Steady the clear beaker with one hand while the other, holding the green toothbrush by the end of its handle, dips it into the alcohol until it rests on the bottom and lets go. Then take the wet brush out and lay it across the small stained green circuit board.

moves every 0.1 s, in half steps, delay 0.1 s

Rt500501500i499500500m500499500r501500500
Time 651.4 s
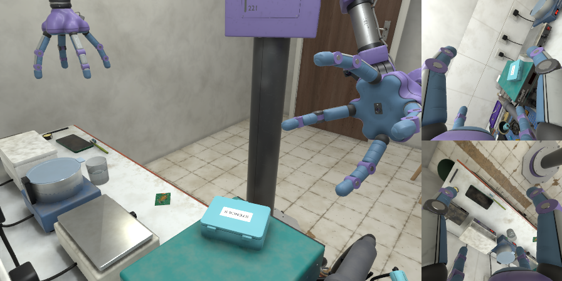C525 R386544486500600500567500425196t500390679i609500679m500609679r391500679 L550544356412508453457531585195t500610679i610500679m500390679r390500679

R504502500499500498500t500512500i488500500m500488500r512500500
R509506500500502496500
R525516500499504489500t500510499i489500499m500489499r511500499
R544526501496506480500t500506499i490500499m500490499r510500499
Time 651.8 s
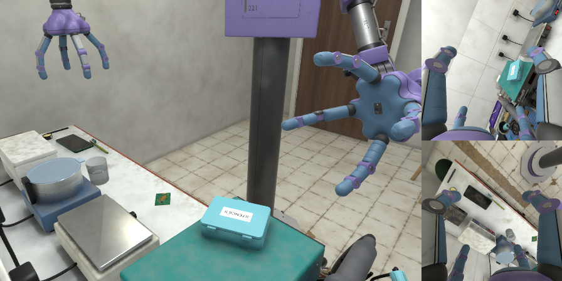C525 R388545486502600500566498425177t500402679i598500679m500598679r402500679 L550544356412508453457531585195t500610679i610500679m500390679r390500679

R560534502495508471500t500505500i489500500m500489500r511500500
R565534499495510469500t500505500i488500500m500488500r512500500
R567532498495512469500t500507500i487500500m500487500r513500500
R567526498495512469500t500508500i488500500m500488500r512500500
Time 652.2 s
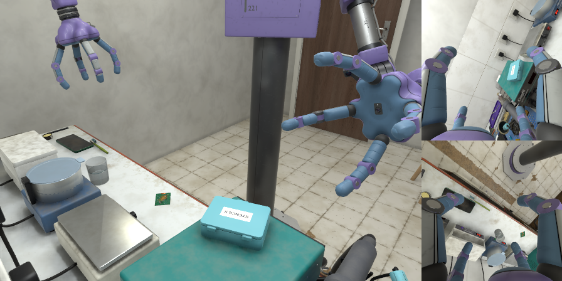C525 R401552485522597496559483421156t500409679i584500679m500584679r416500679 L550544356412508453457531585195t500610679i610500679m500390679r390500679

R564522497495512466500t500509500i488500500m500488500r512500500
R563520495495512466500t500509500i488500500m500488500r512500500
R559516495495512469500t500509500i488500500m500488500r512500500
R556510495494512472500t500510500i488500500m500488500r512500500
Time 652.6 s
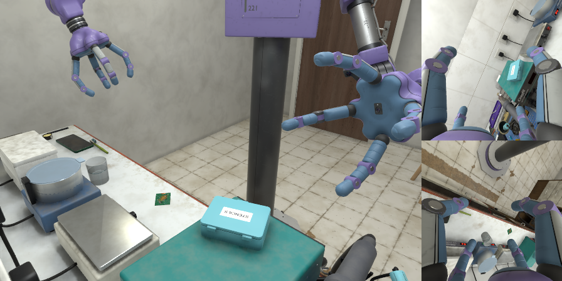C525 R416556485543589489546468417129t500421679i569500679m500569679r431500679 L550544356412508453457531585195t500610679i610500679m500390679r390500679

R543506495497510477500t500510500i488500500m500488500r512500500
R524504498500506487500t500511500i490500500m500490500r510500500
R511502499499502494500t500512500i495500500m500495500r505500500
Rt500512500i497500500m500497500r503500500
